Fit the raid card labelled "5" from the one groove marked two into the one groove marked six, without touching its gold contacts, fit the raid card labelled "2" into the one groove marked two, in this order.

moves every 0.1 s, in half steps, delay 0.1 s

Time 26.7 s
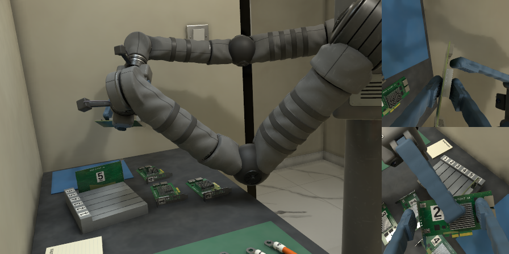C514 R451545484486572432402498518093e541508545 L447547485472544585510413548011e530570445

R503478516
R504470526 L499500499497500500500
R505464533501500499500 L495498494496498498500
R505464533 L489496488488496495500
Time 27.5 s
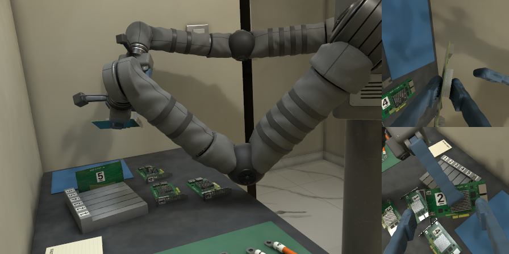C514 R453537491487572432402499518093e542503550 L445547483470553580506418557011e525568441

L473500449457484488500e439462393
L477502448457482488500e445456391
L483506445458482489500e450452391
L486510443458482489500e455448393
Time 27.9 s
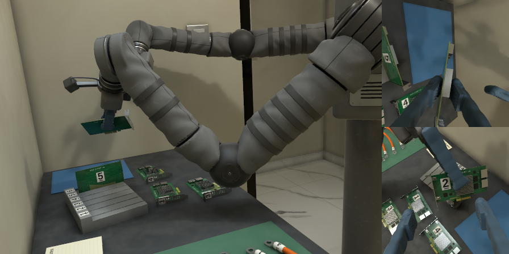C514 R453536492487572432402499518093e542503550 L440546476468571562496433574011e515563426

L493514442458480492500e462444395
L499518439458480492500e467442398
L505522437459478494500e473440401
L511526431459478494500e478438404
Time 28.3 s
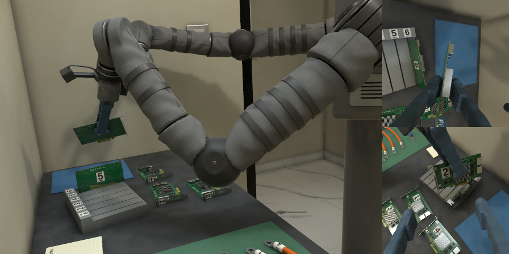C514 R453536492487572432402499518093e542503550 L438548467465585539484454587011e508554409

L516530431461476495500e484436407
L525536429459474496500e489432407
R500500500501500501500 L531540429460472498500e492426410
L538546428463472498500e496424415
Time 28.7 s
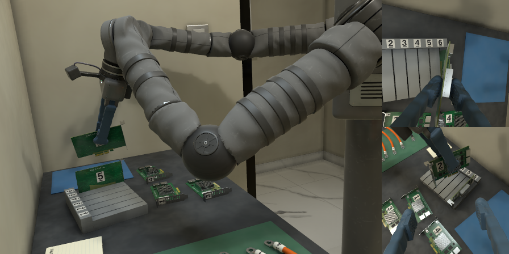C514 R453536492487572432402499518093e542503550 L440553456463592514471475592011e504544394

L540550428466472498500e498424423
L542556436470474497500e503440438
L537562445477478499500
L527562462483484499500
